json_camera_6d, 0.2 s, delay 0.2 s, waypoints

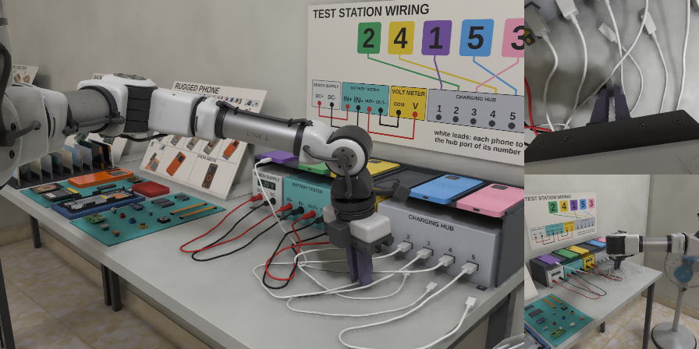R 164 170 827, 15 92 35, 52 23 -83, 11. Camera 407, -1 -96 -27
{"arm": {"position": [0.164, 0.170, 0.827], "rotation": [0.842, -0.309, 0.441, 0.516, 0.228, -0.825], "gripper": 0.011}}

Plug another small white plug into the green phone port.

{"arm": {"position": [0.156, 0.158, 0.819], "rotation": [0.844, -0.308, 0.439, 0.515, 0.235, -0.824], "gripper": 0.000}}
